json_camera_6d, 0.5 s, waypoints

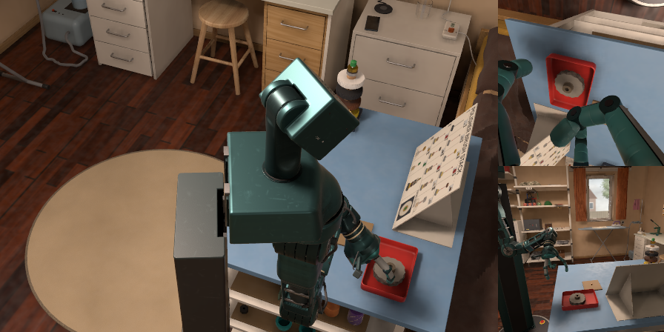R 325 276 1684, 26 62 74, -71 -40 59, 93, tips 0 -73 150, -19 -11 99, -60 35 153. Base. Camera 1545, 1 -71 -70
{"arm": {"position": [0.325, 0.276, 1.684], "rotation": [-0.657, 0.675, -0.336, -0.707, -0.395, 0.587], "gripper": 0.093, "thumb": [0.000, -0.073, 0.150], "index": [-0.019, -0.011, 0.099], "middle": [-0.060, 0.035, 0.153]}, "base": [0.000, 0.000, 0.000]}

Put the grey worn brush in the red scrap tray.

{"done": true}
